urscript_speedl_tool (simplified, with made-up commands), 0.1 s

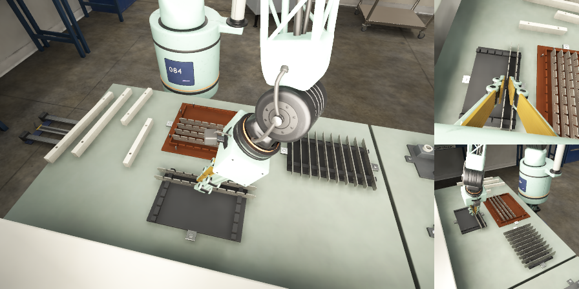R -22 531 278, -42 91 9, 21 0 98, 13. Camera 581, 2 79 61, 100 -3 0

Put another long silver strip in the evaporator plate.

speedl(in_tool([0.000, 0.000, 0.000, 0.01, 0.01, -0.04]), a=5)
rq_move(255)
